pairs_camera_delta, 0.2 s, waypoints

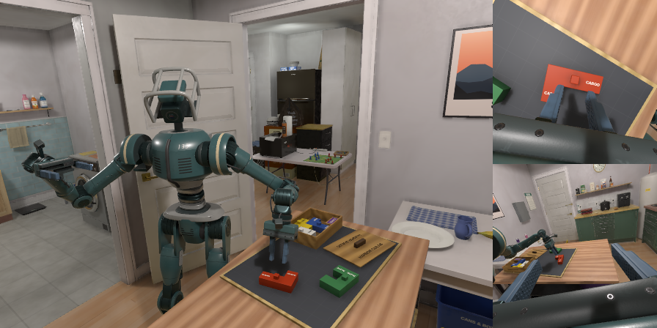R -587 25 1002, 91 14 -40, -42 23 -88, 110. L 109 323 1013, -9 100 -2, -89 -7 44, 36. Base. Camera 685, -5 -96 -26

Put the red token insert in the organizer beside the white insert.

R: position x=+0 y=+0 z=+0 | L: position x=-1 y=+6 z=-4 rotation rx=-0.6 ry=+0.4 rz=+0.3 | base forward=+0 left=+0 turn_left=+0.0
